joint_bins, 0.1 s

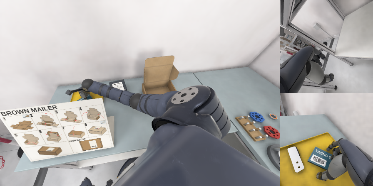R joints 41 12 -31 66 21 -60 35, 696 -119 869, 3 26 -97, 99 -11 0, 52, tips 15 1 125, 15 92 125, 6 43 74, -10 40 66, -21 39 59. L joints -22 20 -35 87 -58 -39 78, 307 194 606, 17 17 -97, -98 0 -17, 27, tips 15 -17 125, 15 -75 125, 6 -43 75, -10 -41 66, -22 -39 60. Torso joints 760. Base. Head -50 51. Camera 99 -59 1466, 41 -49 -77, -77 -64 0

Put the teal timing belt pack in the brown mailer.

128 128 128 128 128 128 128 137 128 128 128 128 128 128 128 128 128 128 128 128 128 128 128 128 128 128 128 128 128 128 71 128 128 128 128 128 128 128 128 128 128 128 128 128 128 128 128 128 128 128 128 128
